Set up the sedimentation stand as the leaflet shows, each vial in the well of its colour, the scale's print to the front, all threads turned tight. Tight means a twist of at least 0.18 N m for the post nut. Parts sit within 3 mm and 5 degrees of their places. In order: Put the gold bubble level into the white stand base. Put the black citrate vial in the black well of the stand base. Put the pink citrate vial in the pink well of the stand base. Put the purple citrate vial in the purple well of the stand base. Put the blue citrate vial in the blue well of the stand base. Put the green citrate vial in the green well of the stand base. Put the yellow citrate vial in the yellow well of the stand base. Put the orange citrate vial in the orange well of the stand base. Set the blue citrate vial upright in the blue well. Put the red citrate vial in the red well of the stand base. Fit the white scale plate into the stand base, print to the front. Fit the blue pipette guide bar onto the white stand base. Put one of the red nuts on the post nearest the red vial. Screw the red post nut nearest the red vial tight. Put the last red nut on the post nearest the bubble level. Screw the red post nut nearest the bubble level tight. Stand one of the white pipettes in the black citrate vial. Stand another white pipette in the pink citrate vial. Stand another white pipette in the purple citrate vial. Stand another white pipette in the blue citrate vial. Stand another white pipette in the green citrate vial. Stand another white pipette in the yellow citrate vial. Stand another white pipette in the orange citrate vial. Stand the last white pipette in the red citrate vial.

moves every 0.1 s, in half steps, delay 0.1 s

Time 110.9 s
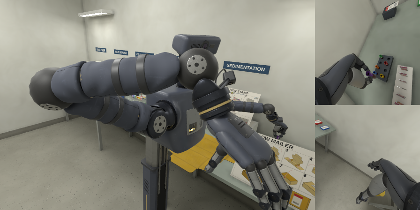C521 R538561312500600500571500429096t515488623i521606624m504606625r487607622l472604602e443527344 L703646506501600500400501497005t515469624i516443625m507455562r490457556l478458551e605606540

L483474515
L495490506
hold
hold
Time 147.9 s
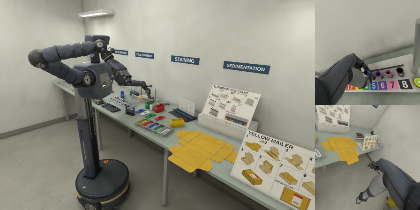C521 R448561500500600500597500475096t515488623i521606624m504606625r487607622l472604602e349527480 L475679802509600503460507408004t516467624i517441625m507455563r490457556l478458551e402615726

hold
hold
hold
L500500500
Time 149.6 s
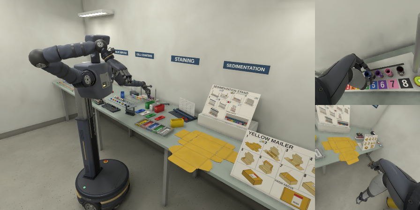C521 R448561500500600500597500475096t515488623i521606624m504606625r487607622l472604602e349527480 L475681802508600502460505408012t516472624i516435625m507456565r490458557l478459552e403616726

Lm500500503r500501504l500500504
Lm500500502l500500503
Lm500500502r500500502l500500502
L500492500r500500502
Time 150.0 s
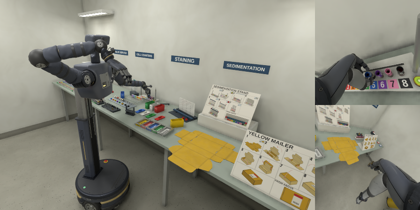C521 R448561500500600500597500475096t515488623i521606624m504606625r487607622l472604602e349527480 L475681802508600502460505408014t515473624i515433625m507456570r490460562l478460557e403616726

L500478500m500500502r500500502
L500468498m500500502r500500502l501500501
L500466496r500500502
L501466484500502500500m499500502
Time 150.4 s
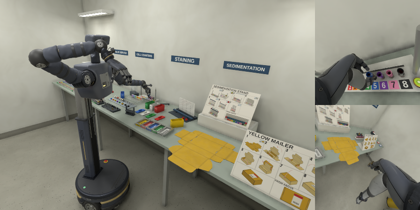C521 R448561500500600500597500475096t515488623i521606624m504606625r487607622l472604602e349527480 L475676802508600503460505408014t515473624i515433625m507456572r490460565l479460559e400614727

L505464463500508500500l500501501
L507460441500514502500
L510452425500520502500
L511448415498524504500
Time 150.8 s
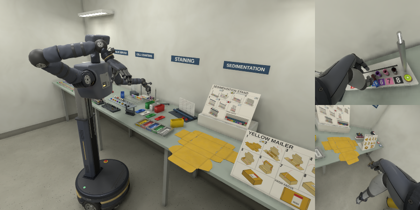C521 R448561500500600500597500475096t515488623i521606624m504606625r487607622l472604602e349527480 L476667792507600502454506411014t515473624i515433625m506456574r490460566l479461560e391614727

L512448411498526504500
L512448409498528504500e466488503
L514450410500530504500e472484504
L514450410498528504500e480484506
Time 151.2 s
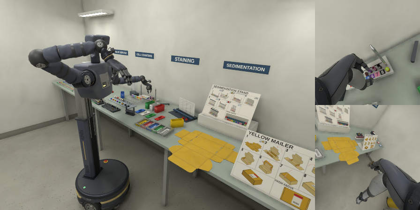C521 R448561500500600500597500475096t515488623i521606624m504606625r487607622l472604602e349527480 L479656773505600501437504422014t515473624i515433625m506456574r490460566l478461560e384612727

L516450410498526502500e490488505
L518452410498522502500e499488506
L521454416498514502500
L520462430498508502500
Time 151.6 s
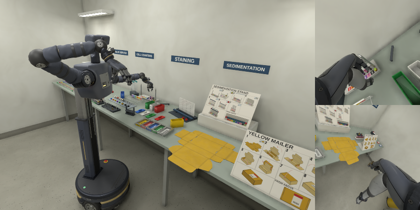C521 R448561500500600500597500475096t515488623i521606624m504606625r487607622l472604602e349527480 L482646754503600501425503434014t515473624i515433625m506456574r490460566l478461560e383610728

L516474448
L509486469
L505494488
hold
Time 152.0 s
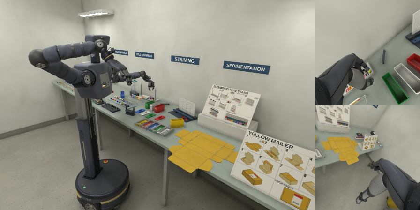C521 R448561500500600500597500475096t515488623i521606624m504606625r487607622l472604602e349527480 L485641744503600500423502436014t515473624i515433625m506456574r490460566l478461560e386609729

hold
hold
B500500497
B500500488
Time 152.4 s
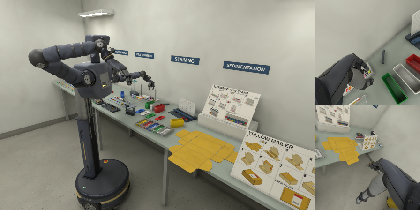C521 R448561500500600500597500475096t515488623i521606624m504606625r487607622l472604602e349527480 L486641744503600500423502436014t515473624i515433625m506456574r490460566l478461560e386609729

B500500474
R498500498 L500500498 B500500460
L502498496 B500500448
R498500496 L502498496 B500500438
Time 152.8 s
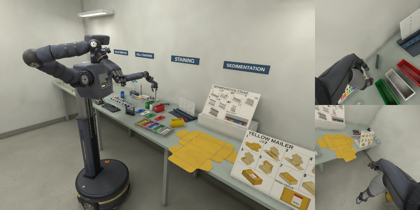C521 R436561492500600500593500464096t515488623i521606624m504606625r487607622l472604602e335528483 L500641731503600499417502445014t515473624i515433625m506456574r490460566l478461560e399609726

B500500431
R498500498 L500500498 B500500427
B500500426
B500500427
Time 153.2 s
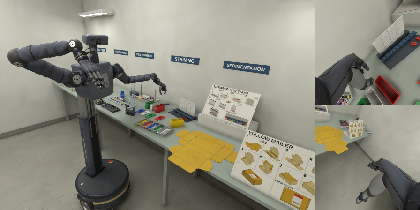C521 R409561480500600500584500445096t515488623i521606624m504606625r487607622l472604602e309528492 L523641699502600499407502464014t515473624i515433625m506456574r490460566l478461560e424609717

B500500431
B500500438
L500500502 B500500448
B500500460
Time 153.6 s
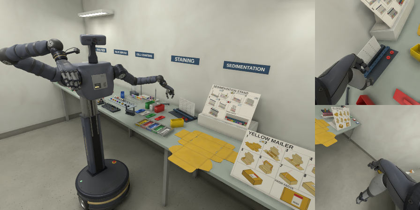C521 R384561474500600500572500431096t515488623i521606624m504606625r487607622l472604602e289528505 L538641667502600499402502482014t515473624i515433625m506456574r490460566l478461560e444609704

R502500502 L500500504 B500500474
B500500488
R504500502 L498502504 B502500498
B506500501
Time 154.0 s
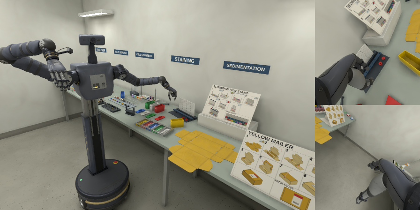C521 R378561473500600500568500427096t515488623i521606624m504606625r487607622l472604602e284528509 L540641659502600499401502487014t515473624i515433625m506456574r490460566l478461560e448609700

B512500501
B517500501
L504500496 B523500501
B528500501
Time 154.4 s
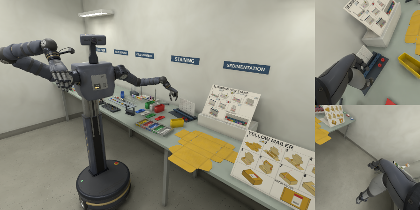C521 R383561468500600500569500427096t515488623i521606624m504606625r487607622l472604602e289527504 L545641655502600498401502486014t515473624i515433625m506456574r490460566l478461560e452609695

B533500501
B537500501
B542500501
R502500498 B546500501
